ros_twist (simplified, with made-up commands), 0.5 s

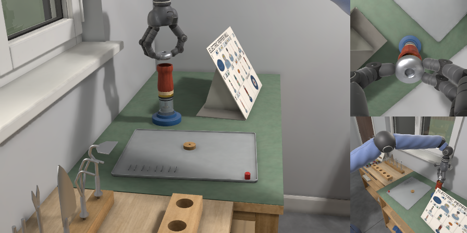R 346 -1130 247, -2 0 -100, 100 -1 -2, 47, tips 0 -35 161, 15 34 162, -15 35 162. Base. Camera 1051 274 647, -43 -82 -37, -88 48 -3

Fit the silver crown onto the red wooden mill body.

twist: {linear: {x: -0.001, y: 0.002, z: -0.028}, angular: {x: 0.02, y: -0.06, z: 0.00}}
gripper: {position: 0.033}
thumb: {thumb_x: 0.000, thumb_y: 0.001, thumb_z: -0.002}
index: {index_x: 0.000, index_y: 0.000, index_z: 0.000}
middle: {middle_x: 0.000, middle_y: 0.000, middle_z: 0.000}
cmd_vel: {linear: {x: 0.000, y: 0.000}, angular: {z: 0.000}}
